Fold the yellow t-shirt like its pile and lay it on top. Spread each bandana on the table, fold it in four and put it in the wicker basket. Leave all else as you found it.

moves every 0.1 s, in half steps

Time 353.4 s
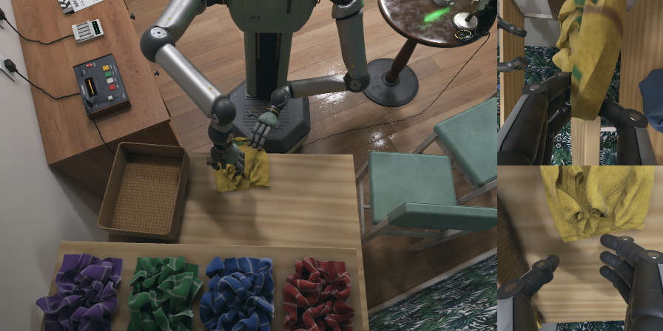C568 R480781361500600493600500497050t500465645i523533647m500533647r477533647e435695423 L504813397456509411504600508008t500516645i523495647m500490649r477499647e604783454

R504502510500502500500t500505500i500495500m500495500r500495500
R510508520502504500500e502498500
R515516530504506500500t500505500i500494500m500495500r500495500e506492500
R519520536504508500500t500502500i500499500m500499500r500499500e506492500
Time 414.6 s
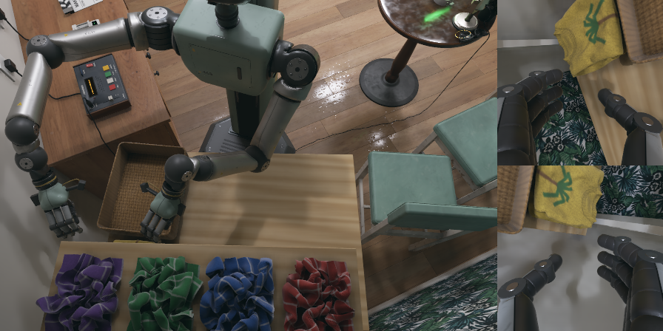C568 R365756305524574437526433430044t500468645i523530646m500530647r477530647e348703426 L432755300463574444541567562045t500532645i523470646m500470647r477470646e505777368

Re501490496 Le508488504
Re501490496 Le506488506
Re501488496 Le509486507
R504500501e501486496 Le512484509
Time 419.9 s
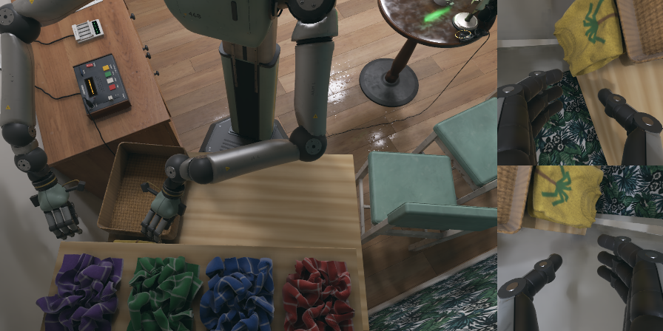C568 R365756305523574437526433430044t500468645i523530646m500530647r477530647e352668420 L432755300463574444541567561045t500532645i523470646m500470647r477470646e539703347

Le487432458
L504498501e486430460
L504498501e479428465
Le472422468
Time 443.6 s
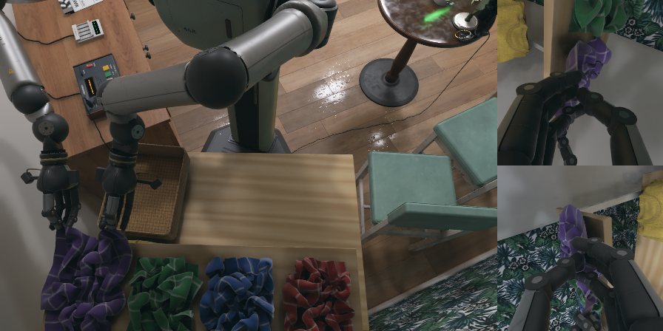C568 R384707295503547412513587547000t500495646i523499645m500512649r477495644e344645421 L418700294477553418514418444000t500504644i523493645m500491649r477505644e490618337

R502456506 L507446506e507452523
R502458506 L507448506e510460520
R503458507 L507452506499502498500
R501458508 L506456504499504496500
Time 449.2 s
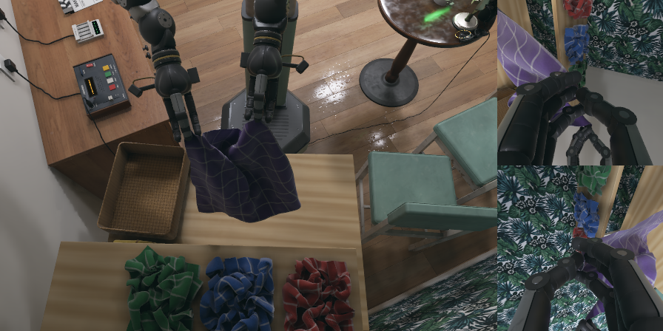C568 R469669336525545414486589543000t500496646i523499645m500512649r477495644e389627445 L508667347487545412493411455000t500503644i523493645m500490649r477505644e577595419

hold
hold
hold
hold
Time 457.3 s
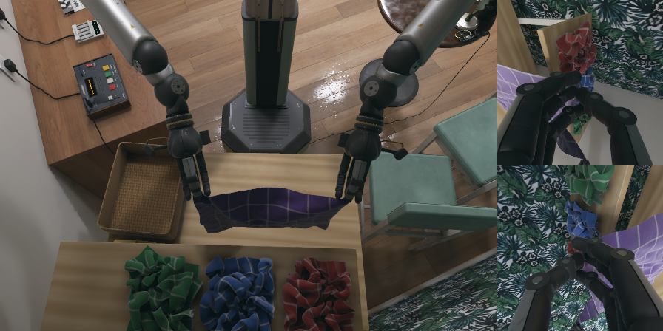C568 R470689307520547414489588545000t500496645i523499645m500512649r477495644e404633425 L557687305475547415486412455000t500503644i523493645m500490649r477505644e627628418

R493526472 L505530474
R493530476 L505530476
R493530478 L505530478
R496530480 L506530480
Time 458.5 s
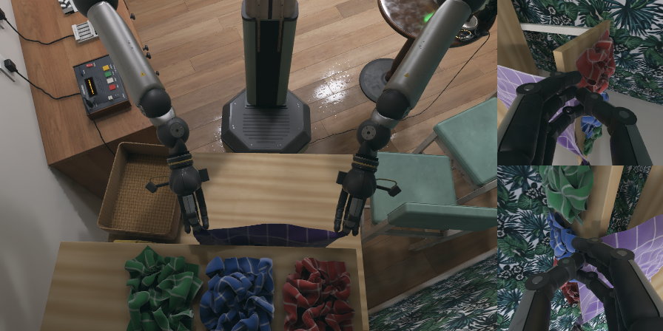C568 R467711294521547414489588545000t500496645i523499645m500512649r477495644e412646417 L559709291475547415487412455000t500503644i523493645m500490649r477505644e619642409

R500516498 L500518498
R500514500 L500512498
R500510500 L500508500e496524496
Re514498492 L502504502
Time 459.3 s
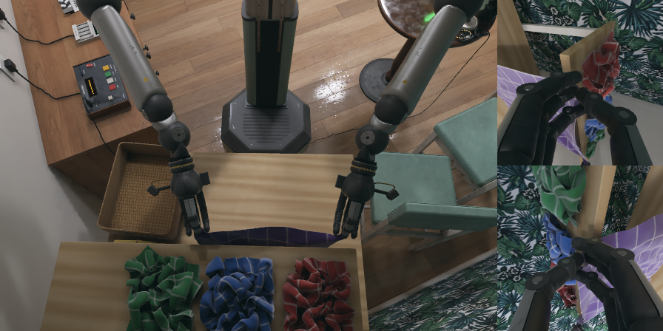C568 R467714293521547414489588545000t500496645i523499645m500512649r477495644e414647415 L559713290475547415487412455000t500503644i523493645m500490649r477505644e619646408

hold
R498498502
R498498502
hold
hold
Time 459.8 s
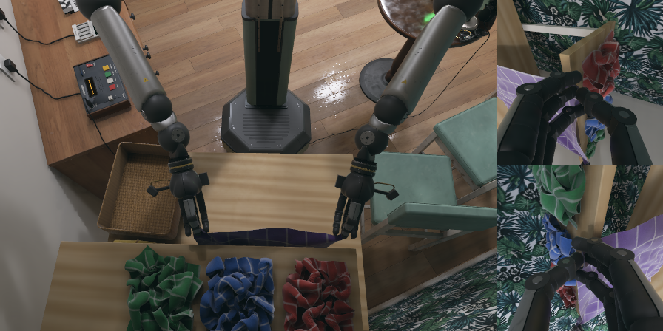C568 R467714293521547414489588545000t500496645i523499645m500512649r477495644e414647415 L559713290475547415487412455000t500503644i523493645m500490649r477505644e619646408

hold
hold
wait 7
R500504506 L500500506
R500510508502502500500 L500502510500498500500
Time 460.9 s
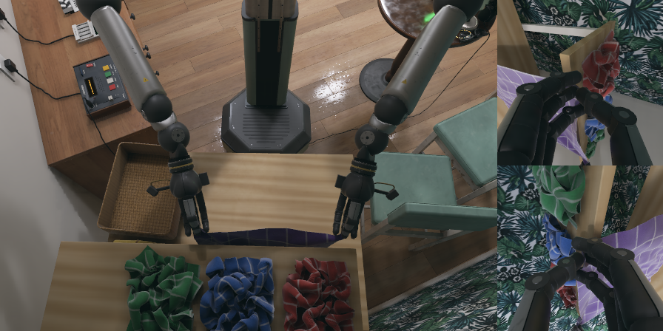C568 R467715293520547414489588545000t500496645i523499645m500512649r477495644e414647416 L559713290475547415487412455000t500503644i523493645m500490649r477505644e619646408

R500518512502504500500 L500504512502496500500
R502520514502506500500 L498506514502496500500
R502526516502506502500 L500508518502496500500
R502530518502506502500 L501510522502494500500
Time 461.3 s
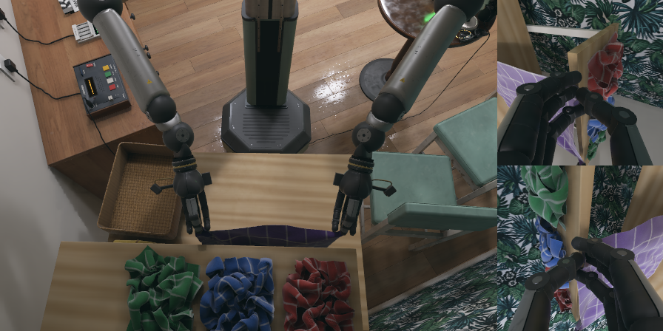C568 R467720296517548414490588547000t500496645i523499645m500512649r477495644e414649415 L559714293478548415488412453000t500503644i523493645m500490649r477505644e620647409

R503536522502508500500 L501514524504492498500
R503538524502508500500 L501518526504492498500
R501538528504504500500 L499522532504494500500
R499540532506502502500 L501526534504498500500
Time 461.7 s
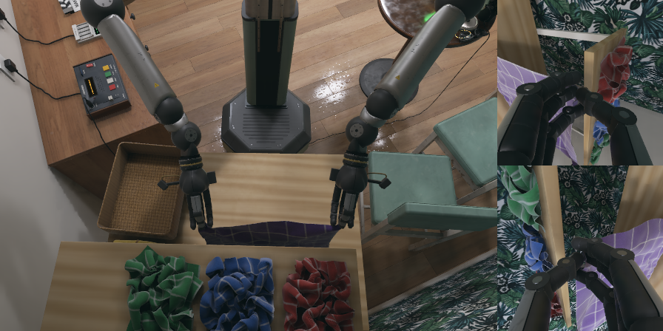C568 R468729301513551415493586550000t500496645i523499645m500512649r477495644e414653415 L559719298483551416490414450000t500503644i523493645m500490649r477505644e621647409

R501540534 L503530536504500498500
R503540536504500500500 L501534540506500498500
R501540536506500500500 L501536540506500498500
R501536536506500502500 L501536540506500500500
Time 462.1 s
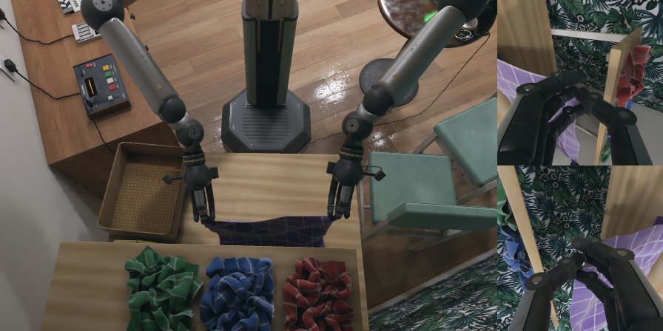C568 R468738308512554417492584553000t500496645i523499645m500512649r477495644e412656416 L559727306483554418489416447000t500503644i523493645m500490649r477505644e623649411

R501538538506500502500 L501540540506500500500
R501538540506500500500 L501542542e502514500
R499534538504500500500 L501542542504500498500e500512498
R501532538504500500500 L501542542506500498500e502516500
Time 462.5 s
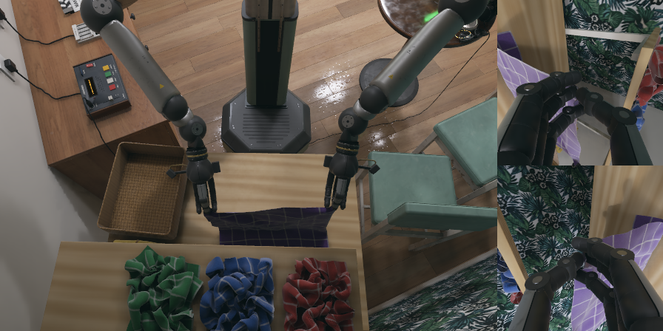C568 R468746316512557419492582557000t500496645i523499645m500512649r477495644e410659418 L560736315484557420488418444000t500504644i523493645m500490649r477505644e625652412

R501536540506500502500 L501544544506500500500e508522504
R501534540506500502500 L501544544506500500500e512538510
R501532540 L501546542
R503532538504500500500 L501542542504500500500
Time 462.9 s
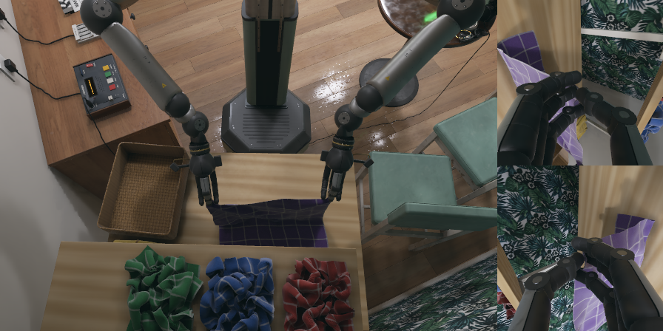C568 R468754324511560421491580560000t500496645i523499645m500512649r477495644e409662419 L560747324484561422488420441000t500504644i523493645m500490649r477505644e628659414

R501534538506500500500 L501540542506500498500
R501534538506500502500e496528508 L501542542506500498500
R499534538506500502500e494530510 L501540542506500500500
R501534538506500500500 L501538542506500500500
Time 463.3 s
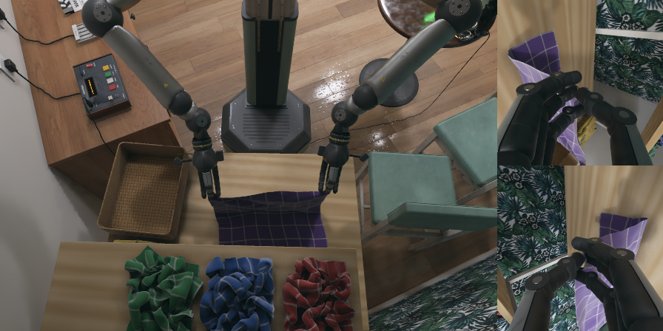C568 R468762332511564424491577563000t500496645i523499645m500513649r477495644e407666421 L560756333485564425487423437000t500503644i523493645m500490649r477505644e629662415

R501534538506500500500 L501538542e504528508
R501532536 L501536540504502498500e510534514
R501532536504500502500 L501536540506500498500e506528510
R501532538506500502500 L501534540506500500500e502520506
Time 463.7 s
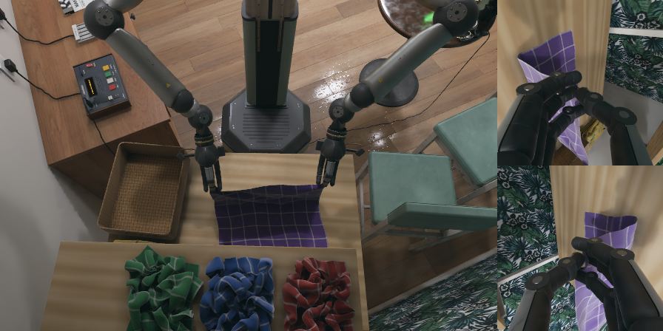C568 R469769339511567426490575566000t500497645i523499645m500513649r477495644e407670422 L560764340485567427486426435000t500503644i523493645m500490649r477505644e630668417

R501534538508500500500 L499534540506500500500
R501534538506500500500 L501536540506500498500
R501530536506500502500e498522508 L501534540506500498500
R501532538506500502500e494530514 L501534542506500500500
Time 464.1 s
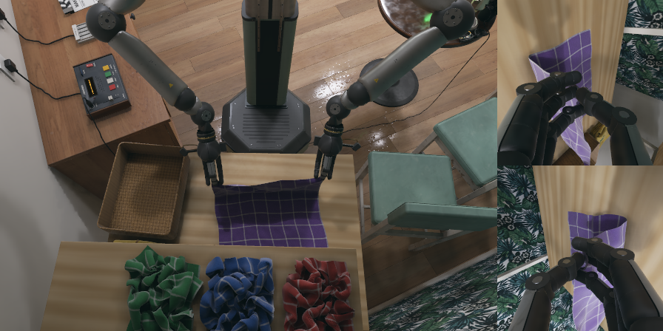C568 R469778349510571430490571570000t500497645i523499645m500513649r477495644e406673424 L560773350486571431486429431000t500503644i523493645m500490649r477505644e631672418

R501530536506500500500e496526512 L501534542506500500500
R501532538506498500500 L501534540506500498500e500528510
R501532536506498502500 L501534540506500498500e504534516
R501532536506500502500 L503536540506500500500
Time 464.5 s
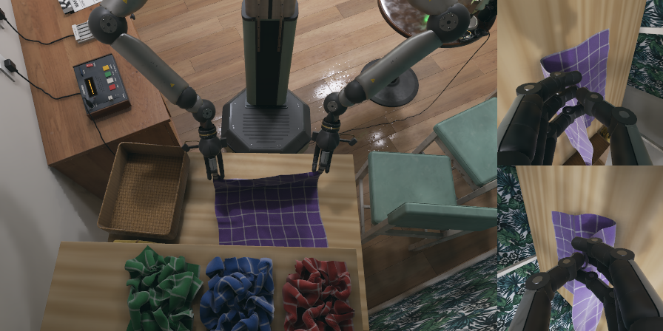C568 R469785356510574434489567573000t500497645i523499645m500513649r477495644e406678426 L561781359487574434485433427000t500503644i523493645m500490649r477505644e631677421

R503530536 L501534540506500500500
R503532536504500500500 L499534538506500498500
R501534538506500500500 L499536540506500498500
R499534538506500502500 L501536540506500500500
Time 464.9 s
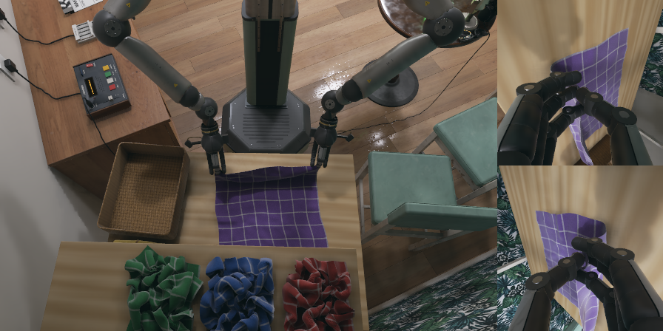C568 R469793364510577437489564576000t500497645i523499645m500513649r477495644e406682427 L561789367488577438485436424000t500503644i523493645m500490649r477505644e631682422

R499534536506500502500 L501538542506500500500e500528514
R501534536506500500500e504524510 L501536540504500500500e502534520
R503532534504500500500e500530518 L503536538504500498500e498530516
R501532536504500502500e502530516 L503536538e492524508
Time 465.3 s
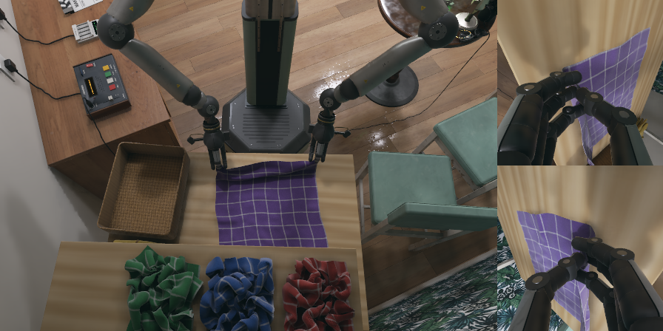C568 R470801372509579440488561579000t500497645i523499645m500513649r477495644e407687430 L561798376488580441484440422000t500503644i523493645m500490649r477505644e631688425

R499530532e506522508 L499532534502500500500
R501530528502500500500 L501532532504500500500
R501526526504500500500 L501528528
R501522524 L501524526502500500500e498522512
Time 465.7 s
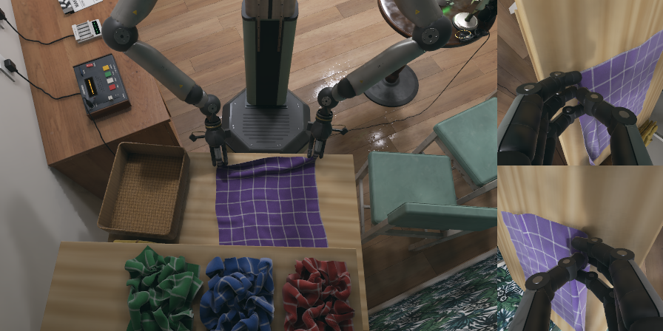C568 R470807378509581442488559580000t500497645i523499645m500513649r477495644e408691431 L561805382488581442484441421000t500503644i523493645m500490649r477505644e629692427

R500518520 L501518522e502522516
R500516518502500500500 L502516520502500500500e502518516
R500512514 L500512514e498512510
R500508510 L500510510
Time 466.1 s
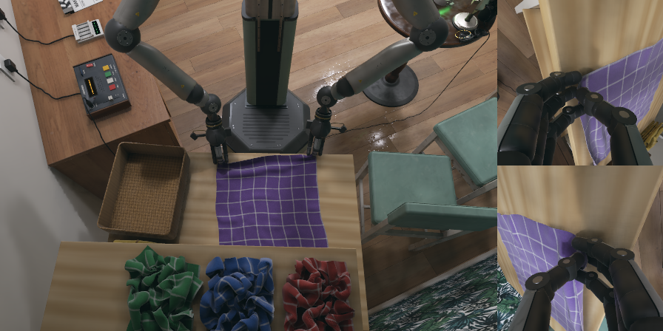C568 R470811382508582443488558581000t500497645i523499645m500513649r477495644e409693432 L562809386488582444484442420000t500503644i523493645m500490649r477505644e629696430

L498504506
hold
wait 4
R500498500
hold
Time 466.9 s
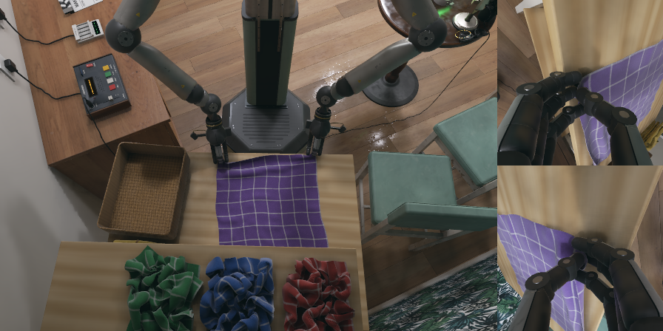C568 R470812382508582443488557581000t500497645i523499645m500513649r477495644e409694432 L561810387488582444484442420000t500503644i523493645m500490649r477505644e629697430

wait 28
R502498504t500510495m500487495r500501500 L500498504t500492496m500512495
R502498506t500501497i500508501m500495496r500509502 L500498506t500501499i500494501m500504497r500491502
R500496510t500482500i500518502m500509497r500525503 L502496510t500518501i500483502m500488498r500476503
R500494512t500474500i500530502m500514497r500535502e492506510 L502494512t500528501i500480502m500483498r500464502
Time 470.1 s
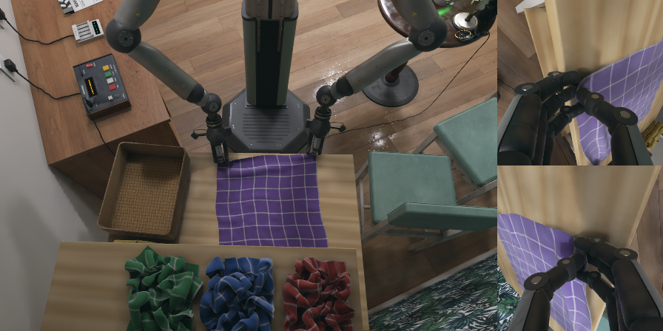C568 R470811383508582443488557581000t500495644i523505645m500513648r477502645e409694432 L562810388488582444484442420000t500506644i523488646m500489648r477498646e629697430

R500494512t500473501m500518499r500529501e488506514 L500494512t500531501i500480501m500483498r500471501
R500492514t500478500i500519500m500516500r500519500e490506514 L500492514t500521500i500487500m500483499r500481500
R498488512t500487500m500509500r500509500e490500510 L500490514t500511500m500490500r500491500
R500488514i500505500 L500488514
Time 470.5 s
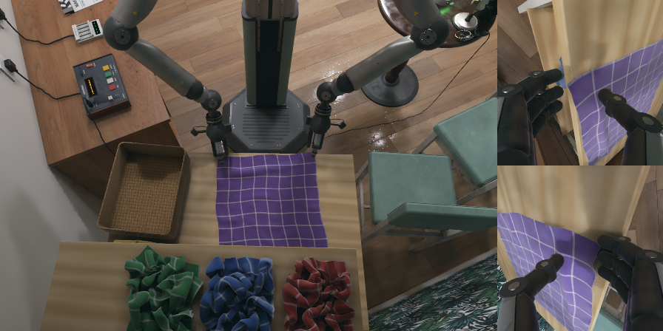C568 R470810386508582443488557581045t500468645i523531646m500531647r477531647e406694435 L562808390488582444484442420046t500534645i523469647m500469646r477469647e630696431

R500486514502502500500 L500486512504498498500t500501500
R500482512506504500500 L500482512506498498500
R500478510510506502500 L498478510510496498500
R502474510512506502500 L498474510512492498500
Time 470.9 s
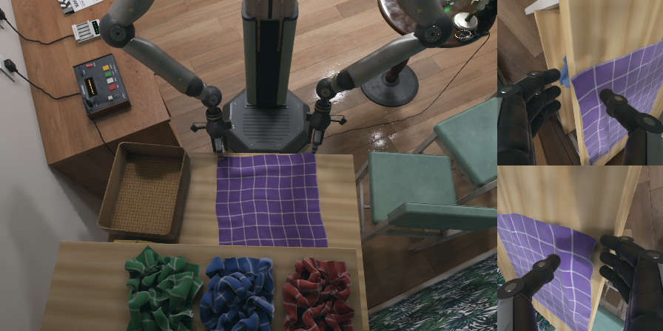C568 R470806388507584447490554584049t500465645i523533647m500533647r477533647e404693436 L562805393490584447485446417049t500534645i523467647m500468647r477467647e633694431

R502470508516508502500 L500468506514490498500
R500468504518508502500 L498468504518492498500
R502464498522508501500 L498466496522492497500
R500464490526510501500 L500464490526490497500
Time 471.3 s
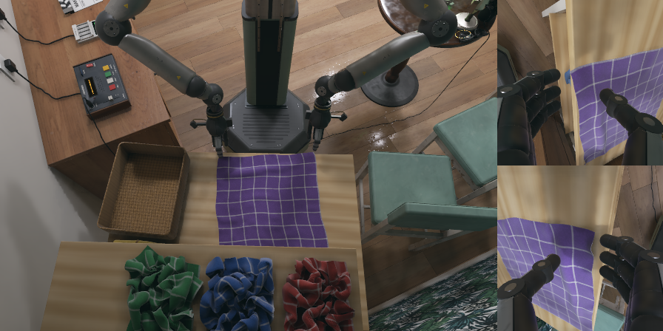C568 R470800389503591458495542591050t500465645i523533647m500533647r477533647e403690435 L561798393495591458490458410049t500534645i523467647m500468647r477467647e634692432

R500462484528510501500 L500462484528490497500
R500460482526510501500 L502462482526490497500
R500466484522508501500 L500466482522492497500
R500476488516506502500 L500474488516494498500
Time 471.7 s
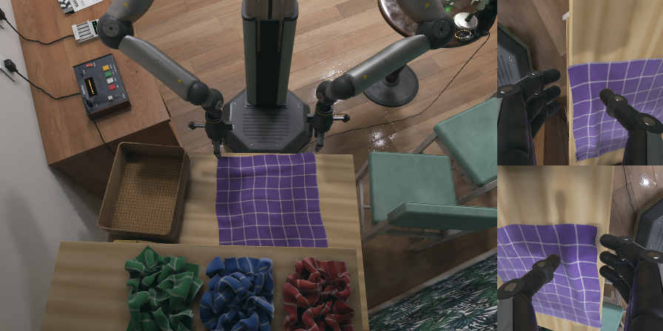C568 R470792385501597475501525597050t500465645i523533647m500533647r477533647e407687429 L562790390498597475496475403049t500535645i523467647m500468647r477467647e630690426

R500486494508504502500 L498486494508496498500
L500496500
hold
hold
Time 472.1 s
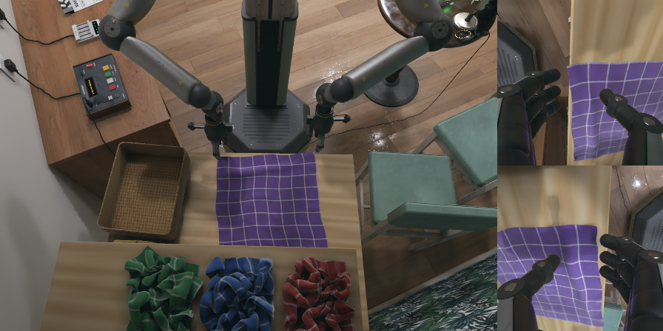C568 R470790385500598479503521598050t500465645i523533647m500533647r477533647e408686427 L562789389499598479497479402049t500535645i523467647m500468647r477467647e628689424

hold
hold
hold
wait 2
B503500500
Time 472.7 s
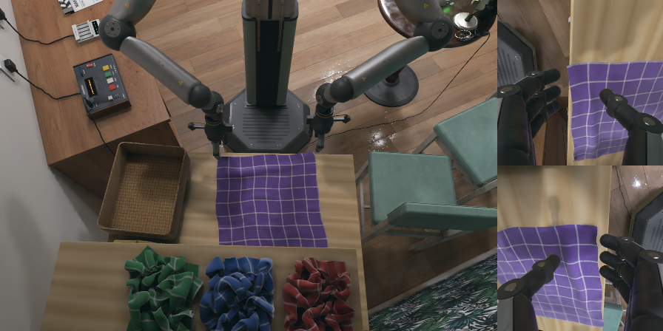C568 R470790384499598479503521598050t500465645i523533647m500533647r477533647e408686427 L562789389500598479497479402049t500535645i523467647m500468647r477467647e628689424

B511500500
L498500498 B523500500
B533499500
R500502494502500500500 B541499500
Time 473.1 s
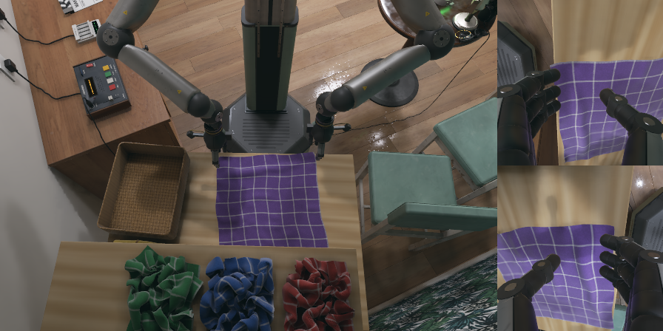C568 R470790374499598479503521598050t500465645i523533647m500533647r477533647e408686418 L561789378500598479497479402049t500535645i523467647m500468647r477467647e627690415

B545499501
B545499500
B542499500
L502496508500500500500 B534500500
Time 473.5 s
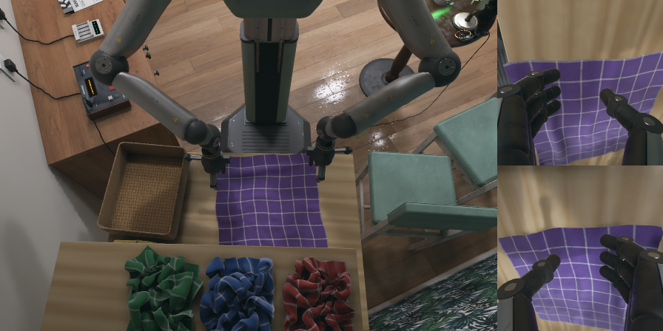C568 R469791354500598479503521598050t500465645i523533647m500533647r477533647e407686399 L560789358500598479497479402049t500535645i523467647m500468647r477467647e627690396

B524500500
B513500500
hold
hold
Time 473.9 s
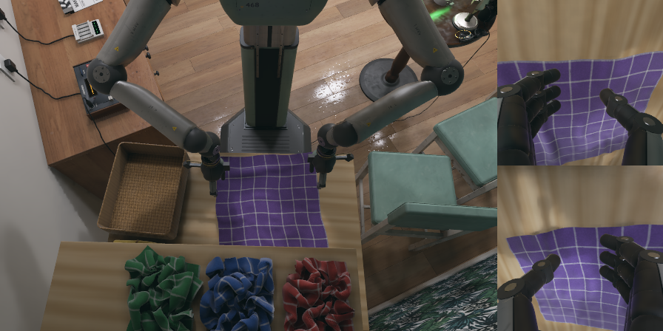C568 R469790349500598479502521598050t500465645i523533647m500533647r477533647e407686392 L560789354500598479497479402049t500535645i523467647m500468647r477467647e627689389

R500498504
hold
hold
hold
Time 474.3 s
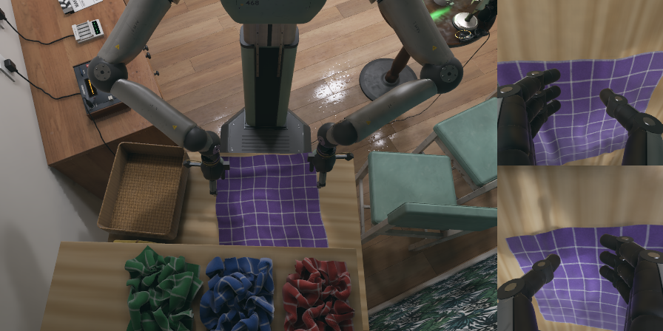C568 R469790349500598479503521598050t500465645i523533647m500533647r477533647e407686392 L560789354500598479497479402049t500535645i523467647m500468647r477467647e626690389

hold
hold
hold
hold
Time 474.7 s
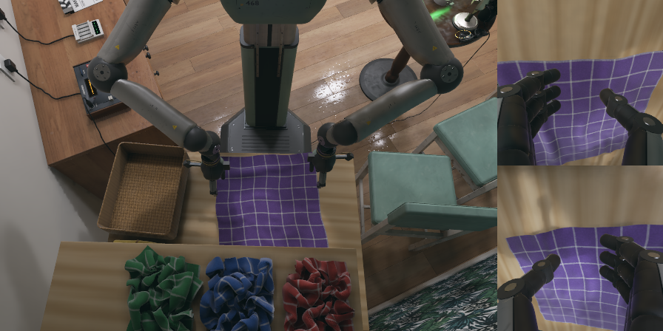C568 R469790349500598479502521598050t500465645i523533647m500533647r477533647e407686392 L560789354500598479497479402049t500535645i523467647m500468647r477467647e627689389

R502506496502500500500t500504500i500496500m500497500r500497500 L498506494502500500500t500496500i500503500m500504500r500504500
R506512490506500500500t500505500i500495500m500495500r500495500 L496512484506500500500t500495500i500505500m500505500r500505500
R510520484508498500500t500505500i500495500 L491520476508498500500t500495500m500505500r500505500
R512526480510498500500t500502500i500499500m500499500r500499500 L491526470510498500500i500501500m500501500r500501500
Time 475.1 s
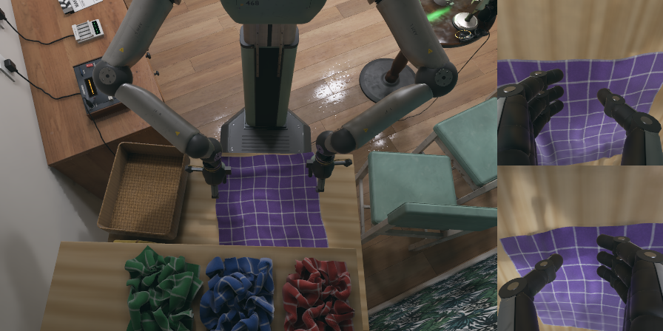C568 R470794347500599484502516599042t500469645i523529647m500529647r477529647e410687390 L559793350500599484498484401041t500531645i523471647m500472647r477472647e623691387

R512532480512498500500t500506499i500497500m500497500r500497500 L489532468512498500500t500494498i500503499m500503499r500503499
R511534478514498500500t500501500i500499500m500499500r500499500 L489534466514498500500t500498500i500501500m500501500r500501500
R512534482516498502500t500505499i500497500m500497500r500497500 L491534470514498500500
R510534484514498502500t500499500i500499500m500499500r500499500 L493534476514498500500
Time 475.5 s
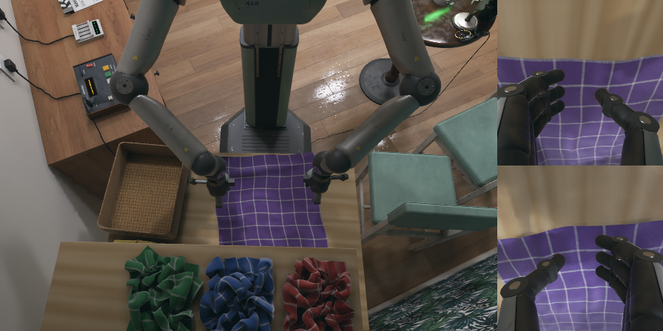C568 R473802342500600495500505600037t500472645i523527647m500527647r477527647e421690385 L557801343500600495499495400038t500528645i523472646m500473647r477473647e613693382

R506532490512498500500t500499500 L496532484514498500500i500501500
R502530496512500500500t500499500i500501500 L498530492512498500500
R500530498 L500528498
R500528500 L500528500
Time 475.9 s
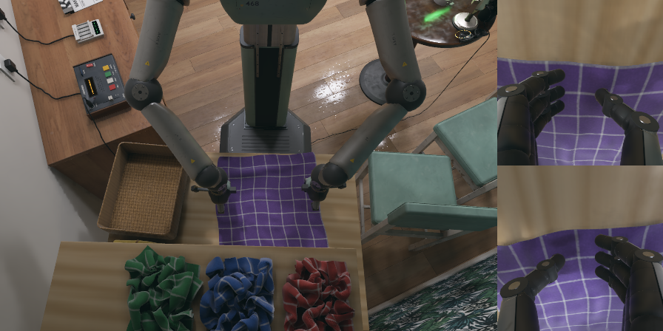C568 R473810341500600502500498600037t500472645i523527647m500527646r477526647e429694383 L556808341500600502500502400038t500528645i523473646m500473647r477473647e605696380

R500524502 L500524502
R500520502 L500520502
R500516502 L500514502
R500510502 L500510502
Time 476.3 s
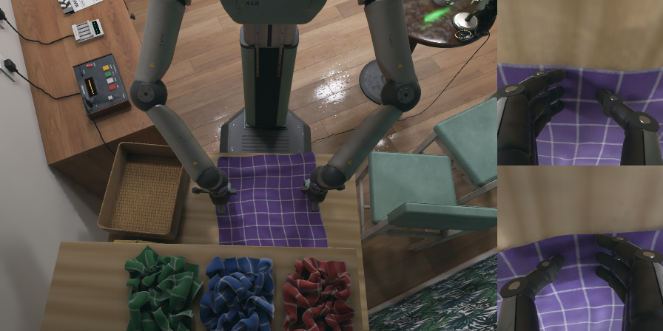C568 R473814341500600502500498600037t500472645i523527647m500527646r477526647e432696383 L556812341500600502500502400038t500528645i523473646m500473647r477473647e602699381

R500504502500498500500 L500504502
R500500502 Lt500501500
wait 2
Rt500502500i500496500m500497500r500497500 Lt500497500i500503500m500504500r500504500
Rt500504500i500495500m500495500r500495500 Lt500496500i500505500m500505500r500505500
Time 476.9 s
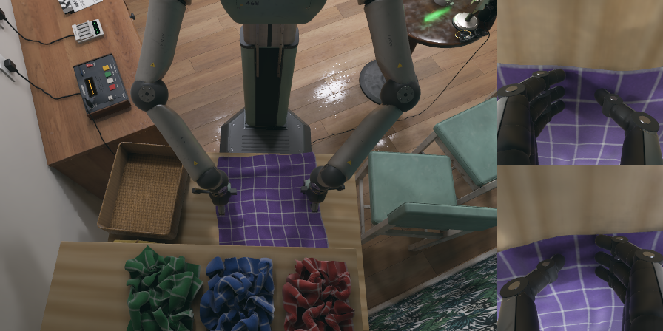C568 R473814341500600502499498600036t500472644i523526647m500526646r477525647e433696383 L556812341500600501501501400035t500527645i523474646m500474647r477474647e602699381

Lm500505500r500505500
Rt500504500i500495500m500495500r500495500 Lt500496500i500505500m500505500r500505500
Rt500504500i500495500m500495500r500495500 Lt500496500i500505500m500505500r500505500
Ri500495500m500495500r500495500 Lt500496500m500505500r500505500
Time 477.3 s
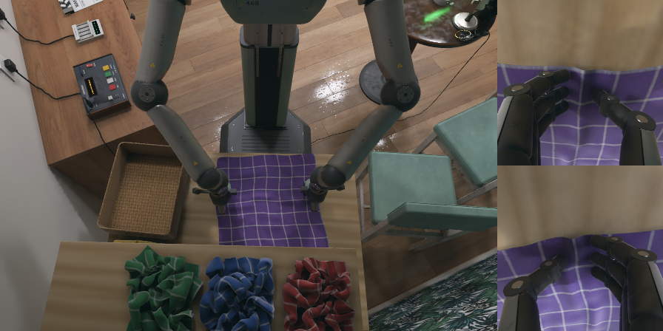C568 R473814341500600502499498600026t500476644i523520647m500520647r477520647e433696383 L556812340500600501500501400026t500523645i523480646m500480647r477480647e602699381

Rt500504501i500495500m500495500r500495500 Lt500496500i500505500m500505500r500505500
Ri500495500m500495500r500495500 Lt500496500i500505500m500505500r500505500
Rt500504500i500495500m500495500r500495500 Lt500496500m500505500r500505500
Rt500505500i500495500m500495500r500495500 Lt500496500i500505500m500505500r500505500
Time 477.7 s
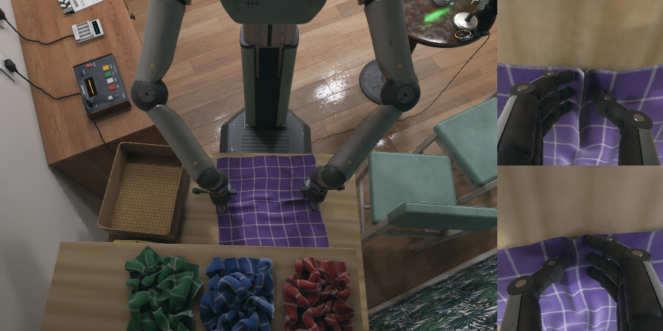C568 R473814341500600502499498600017t500479645i523515647m500514647r477514647e433696383 L556812341500600502500502400016t500519644i523485646m500485647r477485647e602699381

Rt500505500i500495500m500495500r500495500 Lt500496500i500505500m500505500r500505500
Rt500505500i500495500m500495500r500495500 Lt500496501m500505500r500505500
Rt500505500i500495500m500495500r500495500 Lt500496501i500505500m500505500r500505500
Rt500505500i500495500m500495500r500495500 Lt500496500i500505500m500505500r500505500
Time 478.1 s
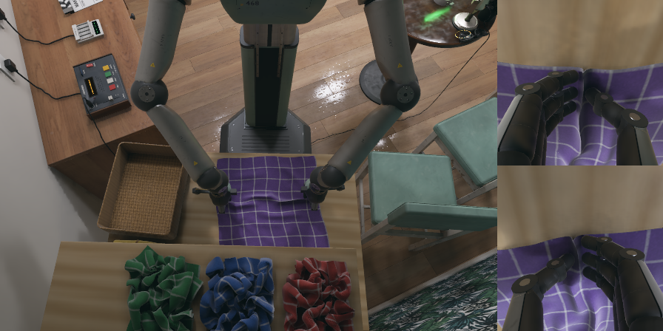C568 R473814341500600502499498600007t500484645i523510647m500509647r477509647e433696383 L556812340500600501500501400007t500515645i523490647m500491647r477490647e602699381

Rt500505500i500495500m500495500r500495500 Lt500495500i500505500m500506500r500506500
Rt500504500i500495500m500495500r500495500 Lt500495500i500505500m500506500r500506500
Rt500504500i500495500m500495500r500495500 Lt500495500i500505500m500506500r500506500
Rt500505500i500495500m500494500r500495500 Lt500495500i500505500m500506500r500506500
